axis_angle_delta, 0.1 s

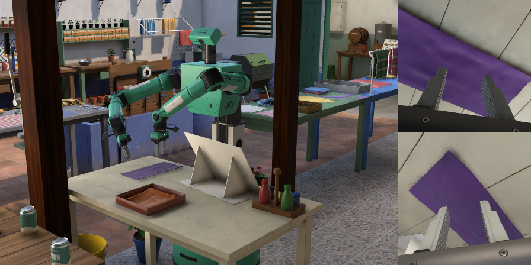R 617 -133 87, 3 46 -89, -55 -74 -40, 41. L 532 29 119, 0 -6 -100, 97 23 -1, 47. Base. Camera 2434 1944 887, -74 -63 -24, -65 76 -1

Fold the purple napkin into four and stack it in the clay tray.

right position: -1.3 0.5 -0.1; rotation: -0.16 0.36 -0.92 9.3
left position: 0.1 -0.1 -0.8; rotation: -0.13 -0.10 -0.99 2.5
base: 0.0 0.0 0.0
